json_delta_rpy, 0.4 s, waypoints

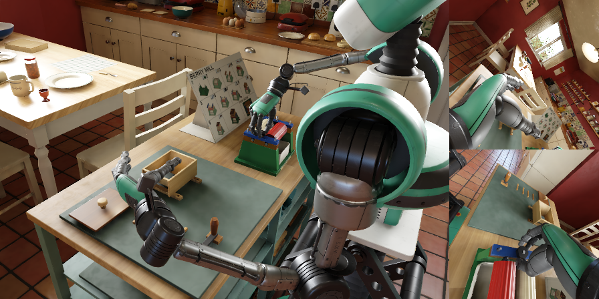R 398 -278 149, 0 -1 -100, 31 95 -1, 25, tips 14 26 124, 24 67 126, 4 66 126, -10 43 56, -22 42 50. L 409 279 322, 31 -95 8, -95 -30 12, 96, tips 15 12 123, 21 -106 124, 4 -106 125, -13 -107 122, -28 -104 102. Base. Camera -33 735 738, 42 -74 -52, -85 -52 5

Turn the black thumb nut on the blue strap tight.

{"right": {"position": {"x": -0.6, "y": 0.1, "z": -0.7}, "rotation": {"roll": -0.2, "pitch": 0.9, "yaw": 50.3}, "grip": 0.45, "thumb": {"thumb_x": 0.9, "thumb_y": -7.5, "thumb_z": 0.4}, "index": {"index_x": -0.9, "index_y": 10.1, "index_z": -0.3}, "middle": {"middle_x": 2.0, "middle_y": 11.1, "middle_z": -1.5}, "ring": {"ring_x": 0.0, "ring_y": -2.2, "ring_z": 6.2}, "little": {"little_x": 0.9, "little_y": -3.2, "little_z": 4.1}}, "left": {"position": {"x": 0.7, "y": -0.2, "z": -0.3}}, "base": {"forward": 0.0, "left": -0.1, "turn_left": 0.0}}
